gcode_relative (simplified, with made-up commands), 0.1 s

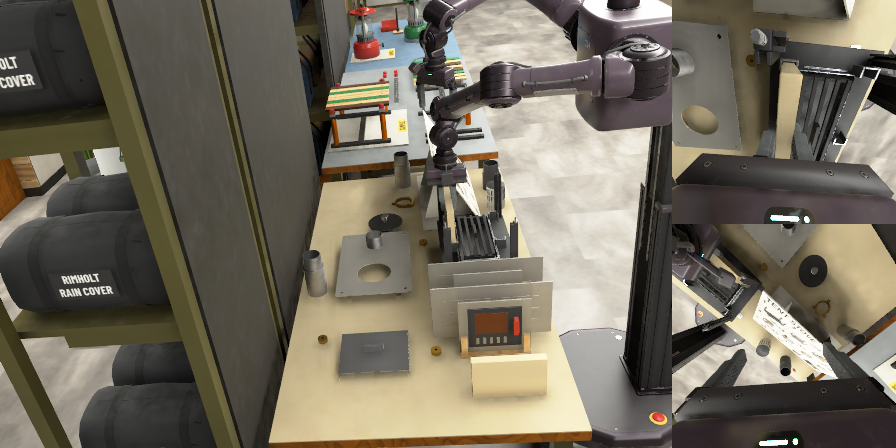R 491 -301 390, 0 0 -100, 74 -67 0, 110. L 489 -50 171, -1 14 -99, -100 0 1, 20. Base. Camera 578 1607 1061, 13 -87 -48, -99 -7 -14

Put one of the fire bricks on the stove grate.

T2 G91 G1 X-0.2 Y0.0 Z-3.4 A0.0 B0.0 C0.0 S0.0
